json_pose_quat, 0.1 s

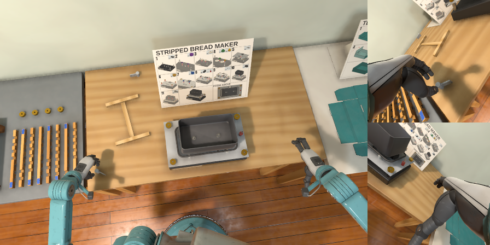R 505 -240 199, 0 0 -100, 93 37 0, 96, tips 15 -36 106, 21 129 107, 4 130 108. L 297 547 64, 0 0 -100, -100 -7 0, 30, tips 15 -24 124, 24 -69 125, 7 -69 125. Base. Camera 232 132 1195, 31 8 -95, 26 -97 0
{"right": {"position": [0.505, -0.240, 0.199], "rotation": [0.001, 0.562, 0.827, -0.001], "gripper": 0.096, "thumb": [0.015, -0.036, 0.106], "index": [0.021, 0.129, 0.107], "middle": [0.004, 0.130, 0.108]}, "left": {"position": [0.297, 0.547, 0.064], "rotation": [0.002, 0.733, -0.681, 0.000], "gripper": 0.030, "thumb": [0.015, -0.024, 0.124], "index": [0.024, -0.069, 0.125], "middle": [0.007, -0.069, 0.125]}, "base": [0.000, 0.000, 0.000]}

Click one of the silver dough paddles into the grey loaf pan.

{"left": {"position": [0.297, 0.547, 0.041], "rotation": [-0.001, 0.733, -0.681, -0.003], "index": [0.024, -0.070, 0.126], "middle": [0.007, -0.069, 0.126]}}
